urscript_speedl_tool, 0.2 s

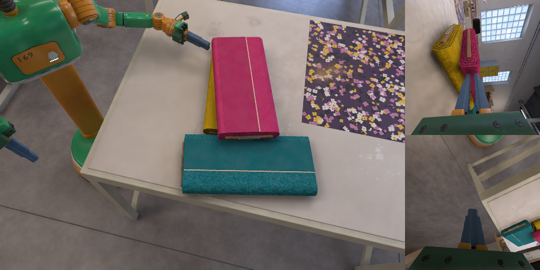R -487 770 325, 37 92 -15, 71 -17 69, 0. L 25 814 814, 84 3 -53, 2 -100 -3, 8. Camera 1672, 1 89 46, 100 -1 0

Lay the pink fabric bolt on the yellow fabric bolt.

speedl(in_tool([0.003, 0.000, -0.002, 0.00, 0.00, 0.00]), a=5) # right
rq_move(255) # right
speedl(in_tool([-0.140, 0.073, 0.011, -0.05, 0.08, -0.47]), a=5) # left
rq_move(226) # left
